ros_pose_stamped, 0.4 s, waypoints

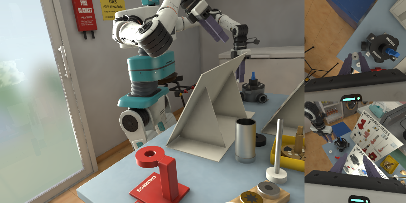R 415 -106 334, 54 33 -78, 53 -85 0, 64. L 458 218 84, -1 0 -100, 53 -85 0, 27. Base. Camera 564 -1017 386, -46 84 -31, 89 44 -12
right_pose: {position: {x: 0.4152, y: -0.1056, z: 0.3340}, orientation: {x: -0.906, y: -0.259, z: -0.322, w: 0.090}}
right_gripper: {position: 0.0640}
left_pose: {position: {x: 0.4583, y: 0.2183, z: 0.0844}, orientation: {x: -0.960, y: -0.278, z: 0.003, w: 0.001}}
left_gripper: {position: 0.0272}
base: {forward: 0.0000, left: 0.0000, turn_left: 0.000}

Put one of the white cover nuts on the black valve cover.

right_pose: {position: {x: 0.4152, y: -0.1055, z: 0.3334}, orientation: {x: -0.906, y: -0.259, z: -0.322, w: 0.091}}
left_pose: {position: {x: 0.5051, y: 0.2038, z: 0.1126}, orientation: {x: -0.914, y: -0.406, z: 0.002, w: 0.001}}
left_gripper: {position: 0.0219}
